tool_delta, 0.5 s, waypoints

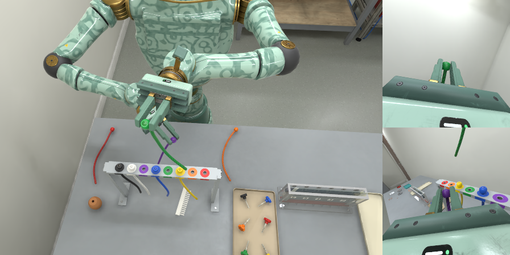R -65 738 395, 65 13 -75, -76 0 -65, 18. L -88 420 262, -30 -25 -92, -95 1 31, 18. Base. Camera 1109, 0 86 51, 100 0 0

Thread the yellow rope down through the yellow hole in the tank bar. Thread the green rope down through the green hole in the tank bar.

R500500500500500500482 L471539482500499500482 B500500499
